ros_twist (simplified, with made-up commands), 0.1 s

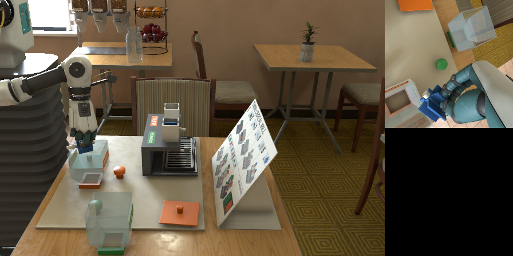R 373 -478 982, -31 34 -89, 42 -79 -45, 0, tips 15 40 124, 24 53 125, 5 53 125, -10 43 56, -22 42 50. Base. Camera 659 -1543 1516, 4 91 -42, 100 -3 2

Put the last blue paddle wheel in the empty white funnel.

twist: {linear: {x: 0.056, y: 0.097, z: 0.026}, angular: {x: 0.09, y: -0.20, z: 0.71}}
gripper: {position: 0.000}
thumb: {thumb_x: 0.000, thumb_y: 0.000, thumb_z: 0.000}
index: {index_x: 0.000, index_y: 0.000, index_z: 0.000}
middle: {middle_x: 0.000, middle_y: 0.000, middle_z: 0.000}
ring: {ring_x: 0.000, ring_y: 0.000, ring_z: 0.000}
little: {little_x: 0.000, little_y: 0.000, little_z: 0.000}
cmd_vel: {linear: {x: 0.000, y: 0.000}, angular: {z: 0.00}}
